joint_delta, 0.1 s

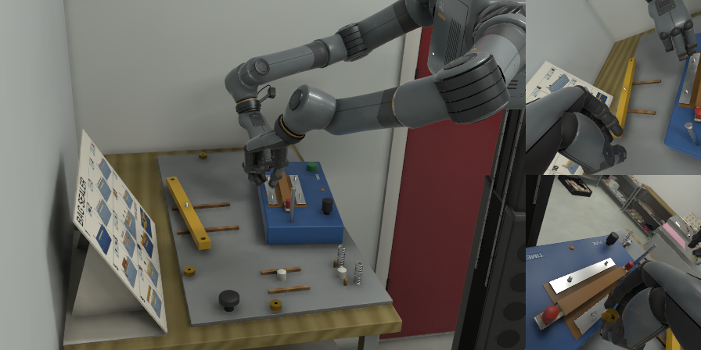R joints 38 41 -46 86 91 -79 -79, 517 -127 115, 1 0 -100, -43 90 -1, 16, tips 16 30 123, 25 63 124, 6 64 125, -13 42 57. L joints 57 77 -84 125 42 -36 48, 521 149 207, -1 0 -100, -82 57 1, 12, tips 16 -33 124, 25 -61 125, 6 -61 124, -13 -40 67. Torso joints 851. Base. Camera 591 1430 840, -4 -90 -44, -100 3 3

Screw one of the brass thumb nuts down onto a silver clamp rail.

R505499489506511464456485t502512496i499494498m500493497r500500500 L500500500500500500500501t500500500i500500500m500500500r500500499 B500500500
